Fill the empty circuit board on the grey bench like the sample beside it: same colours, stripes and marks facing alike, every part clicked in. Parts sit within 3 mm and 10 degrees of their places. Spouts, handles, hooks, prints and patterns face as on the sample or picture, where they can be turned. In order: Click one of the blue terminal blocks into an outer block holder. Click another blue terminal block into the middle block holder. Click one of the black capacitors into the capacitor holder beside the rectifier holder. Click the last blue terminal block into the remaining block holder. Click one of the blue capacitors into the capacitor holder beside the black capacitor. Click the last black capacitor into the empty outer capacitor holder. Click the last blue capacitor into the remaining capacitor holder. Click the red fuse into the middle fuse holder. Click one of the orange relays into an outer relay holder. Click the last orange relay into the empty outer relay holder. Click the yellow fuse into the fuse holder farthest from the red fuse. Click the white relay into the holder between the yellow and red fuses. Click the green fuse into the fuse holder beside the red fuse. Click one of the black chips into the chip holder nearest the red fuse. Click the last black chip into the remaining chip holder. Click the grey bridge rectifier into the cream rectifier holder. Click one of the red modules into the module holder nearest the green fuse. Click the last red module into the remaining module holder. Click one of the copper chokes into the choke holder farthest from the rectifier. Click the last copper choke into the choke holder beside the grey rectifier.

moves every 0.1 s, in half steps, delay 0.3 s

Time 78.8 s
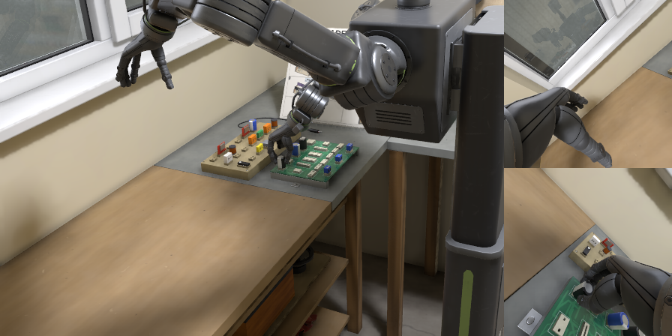C527 R508690637500600499413501549015t512526604i521554605m505553605r491536547l482535543e576607670 L444598549500600500586500450080t513510603i518411604m503410605r489410602l476412586e494547468

R503498502
hold
hold
hold
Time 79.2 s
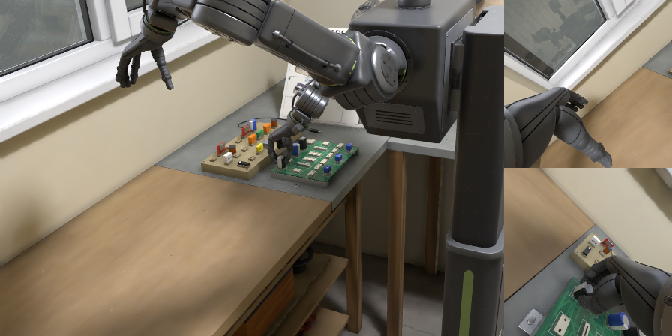C527 R508690637501600499413501549015t511526604i521553605m504553604r491536547l482535543e576607670 L444599549500600500586500450080t513510603i518411604m503410605r489410602l476412586e494547468

hold
hold
Rt503522492i497489496m501490496
Rt501508498i499496499m500497499
Rt500499500i500501500m500501500
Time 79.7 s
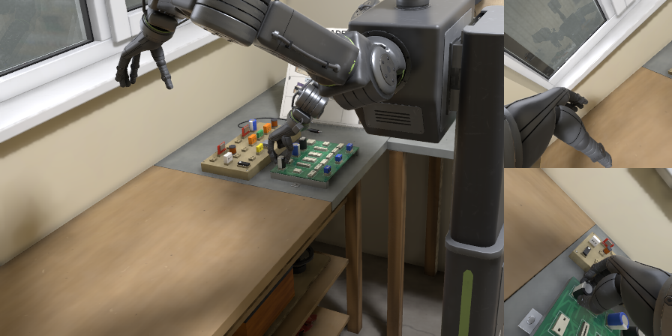C527 R508690637501600499413501549015t512526604i521554605m504553604r491536547l482535543e577607670 L444598549500600500586500450080t513510603i518411604m503410605r489410602l476412586e494547468

Rt500499500
Rt500499500i500501500m500502500
Rt500498500i500502500m500502500
Rt500494500i500506500m500506500r500499501l500500501
Rt500493500i499507500m500507501r500498503l500499503
Rt501495500i499505500m501505501r500499505
R501498498i499502500r500499504l501498503
